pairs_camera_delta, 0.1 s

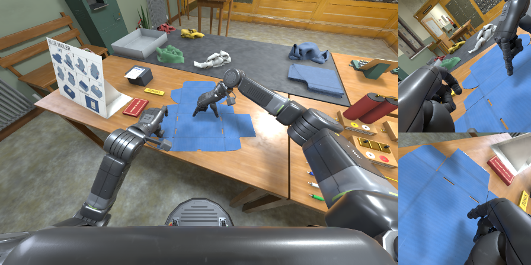R 31 -87 663, 0 58 82, -100 -3 2, 72, tips 15 -12 123, 15 106 124, 6 44 74, -10 40 66, -21 39 60. L -141 -38 550, 10 14 98, -18 98 -12, 36, tips 16 -12 111, 15 -82 113, 6 -44 75, -10 -40 67, -21 -39 60. Base. Head 0 53. Camera 548, 0 -57 -82

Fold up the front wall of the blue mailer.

R: position x=+1 y=+0 z=+0 grip=-1 thumb thumb_x=+0 thumb_y=+0 thumb_z=+0 index index_x=+0 index_y=+0 index_z=+0 middle middle_x=+0 middle_y=+0 middle_z=+1 ring ring_x=+0 ring_y=+0 ring_z=+0 little little_x=+0 little_y=+0 little_z=+0 | L: position x=+50 y=+24 z=+15 rotation rx=-0.6 ry=-4.7 rz=-5.9 thumb thumb_x=+0 thumb_y=+0 thumb_z=+0 index index_x=+0 index_y=+0 index_z=+0 middle middle_x=+0 middle_y=+0 middle_z=+0 little little_x=+0 little_y=+0 little_z=+0 | base forward=+0 left=+0 turn_left=+0.0 | head pan=+0.2 tilt=-0.1
